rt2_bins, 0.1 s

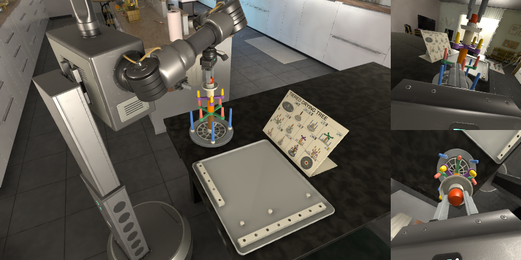R 545 -57 1163, 2 1 -100, -91 -42 -2, 33. L 575 131 1031, 6 -100 0, -100 -6 -1, 0. Base. Camera -272 -827 1753, 52 57 -64, 71 -70 -5

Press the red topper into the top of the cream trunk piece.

0 128 128 131 128 128 128 255 128 128 128 128 128 128 254 128 128 128
